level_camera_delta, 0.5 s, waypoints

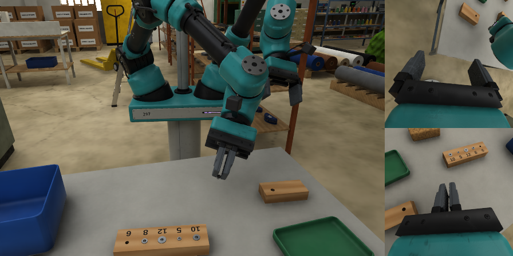R 55 301 436, -32 54 -78, -95 -25 21, 7. L 237 233 682, -2 73 -69, -93 -27 -26, 94. Camera 369, 0 43 90, 100 1 0

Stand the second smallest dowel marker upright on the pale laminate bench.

R489539496481509477499 L500500500
